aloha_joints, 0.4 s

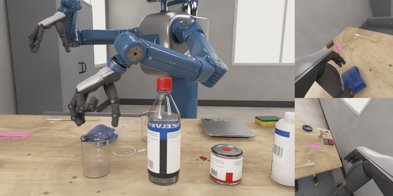R joints 86 30 -67 103 56 -97 64, 777 -63 1225, 0 0 -100, 100 0 0, 136, tips 21 -15 175, 30 148 177, 6 149 178, -18 150 173, -40 147 146. L joints 46 48 -26 72 81 -79 -47, 822 490 974, 0 0 -100, -63 77 -1, 102, tips 22 -5 177, 34 -128 178, 9 -128 178, -14 -57 94, -30 -56 84. Torso joints 435. Camera 1197 1218 1199, -62 -76 -18, -77 63 0
[0.811, 0.833, -0.452, 1.248, 1.407, -1.381, -0.822, 0.75, 0.022, -0.005, 0.177, 0.034, -0.128, 0.178, 0.009, -0.128, 0.178, -0.014, -0.057, 0.094, -0.030, -0.056, 0.084, 1.499, 0.523, -1.166, 1.801, 0.972, -1.695, 1.110, 1.00, 0.021, -0.015, 0.175, 0.030, 0.148, 0.177, 0.006, 0.149, 0.178, -0.018, 0.150, 0.173, -0.040, 0.147, 0.146, 0.435]

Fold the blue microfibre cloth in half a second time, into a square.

[0.831, 0.828, -0.454, 1.219, 1.405, -1.389, -0.839, 0.75, 0.022, -0.004, 0.177, 0.034, -0.128, 0.178, 0.009, -0.128, 0.178, -0.014, -0.057, 0.094, -0.030, -0.056, 0.084, 1.499, 0.523, -1.165, 1.802, 0.972, -1.695, 1.110, 1.00, 0.021, -0.015, 0.175, 0.030, 0.148, 0.177, 0.006, 0.149, 0.178, -0.018, 0.150, 0.173, -0.040, 0.147, 0.146, 0.435]
